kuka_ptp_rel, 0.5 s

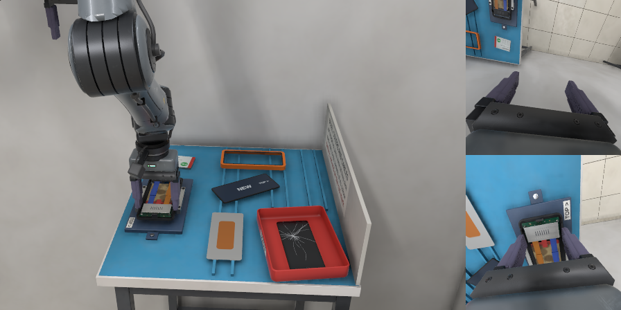R joints -40 9 0 98 -13 -58 17, 138 -279 40, 0 0 -100, 0 100 0, 71. L joints 15 -8 -45 98 11 -115 36, 387 -65 340, 0 0 -100, 0 100 0, 94. Torso joints 699. Base. Camera -737 -472 655, 87 3 -49, 4 -100 2

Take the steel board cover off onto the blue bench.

R: PTP_REL {A1 -0.22, A2 0.08, A3 0.13, A4 0.23, A5 -0.21, A6 0.01, A7 -0.08}
R: GRIP(51.0)
